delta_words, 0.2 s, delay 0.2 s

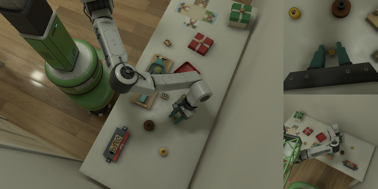R 78 1135 272, -48 82 -32, -55 0 83, 33. Base. Camera 1165, -7 94 33, 100 7 0

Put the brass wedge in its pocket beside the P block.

R up 1 tipaway 0 close 33
